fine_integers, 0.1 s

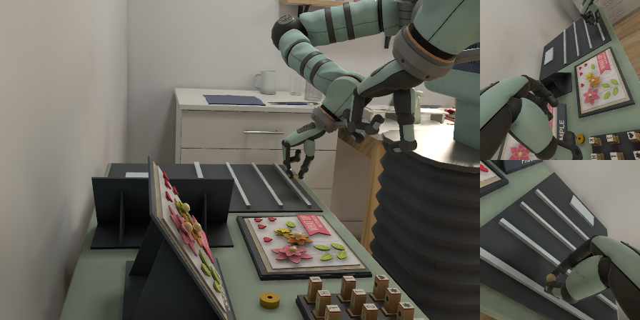R 358 -98 846, -1 0 -100, 99 -17 -1, 1, tips 13 30 104, 13 48 105, 6 38 54. L 398 360 1015, 0 0 -100, -47 88 0, 25, tips 13 -13 91, 13 -65 92, 6 -36 63. Base. Camera 658 920 1152, -17 -95 -26, -99 16 5
35834,-9785,84575,-23993,-20184,21,82,1252,2972,10436,1330,4840,10529,569,3788,5352,39755,35951,101468,-7683,30440,-3,2548,1296,-1267,9095,1328,-6539,9155,559,-3613,6252,0,0,0

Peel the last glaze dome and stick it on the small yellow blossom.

37238,-6161,84938,-23876,-20331,17,0,1352,3865,10226,1428,4053,10264,566,3780,5395,39772,36004,101445,-7684,30440,-3,2557,1291,-1275,9095,1331,-6544,9151,560,-3614,6263,-9,-12,0
